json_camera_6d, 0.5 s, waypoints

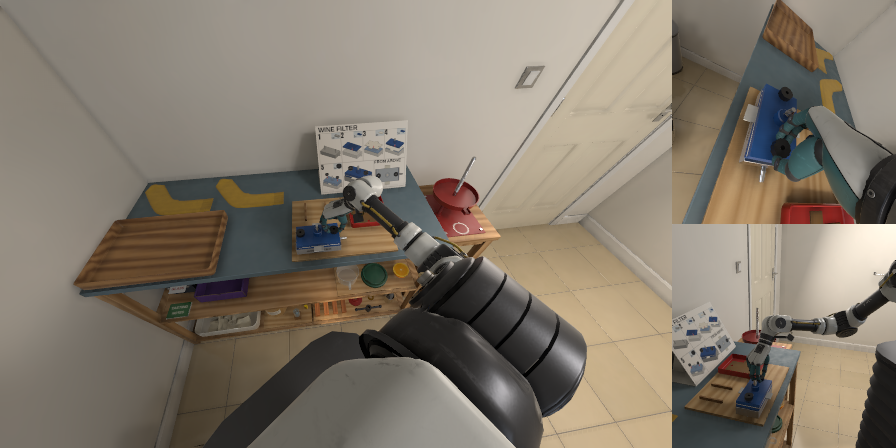R -7 18 830, 1 65 76, -99 -11 10, 24, tips 15 28 124, 24 66 125, 6 67 125, -10 40 62, -21 39 56. Base. Head -41 50. Camera 1539, 0 -64 -77
{"arm": {"position": [-0.007, 0.018, 0.830], "rotation": [-0.152, 0.755, -0.639, -0.988, -0.111, 0.104], "gripper": 0.024, "thumb": [0.015, 0.028, 0.124], "index": [0.024, 0.066, 0.125], "middle": [0.006, 0.067, 0.125], "ring": [-0.010, 0.040, 0.062], "little": [-0.021, 0.039, 0.056]}, "base": [0.000, 0.000, 0.000], "head": [-0.711, 0.868]}

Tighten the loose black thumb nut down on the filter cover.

{"arm": {"position": [-0.007, 0.019, 0.830], "rotation": [-0.894, 0.343, -0.287, -0.447, -0.681, 0.579], "gripper": 0.008, "thumb": [0.017, 0.050, 0.116], "index": [0.023, 0.055, 0.122], "middle": [0.005, 0.055, 0.121], "ring": [-0.010, 0.041, 0.058], "little": [-0.021, 0.040, 0.052]}, "base": [0.000, 0.000, 0.001], "head": [-0.710, 0.868]}
